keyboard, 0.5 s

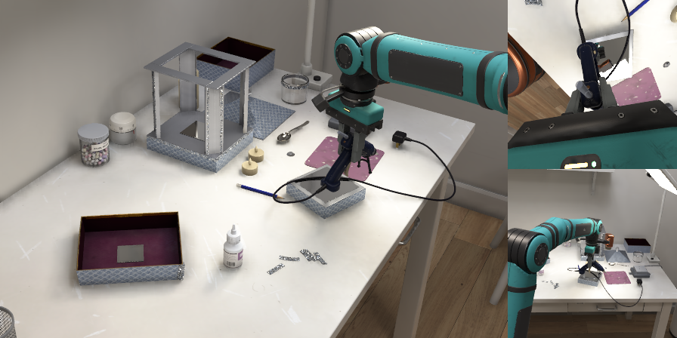R 225 821 1339, 0 100 -1, -66 0 75, 26. Camera 1714, 2 54 84, 100 -4 0

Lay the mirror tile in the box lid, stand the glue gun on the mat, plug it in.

> d6 w52 q20 x26
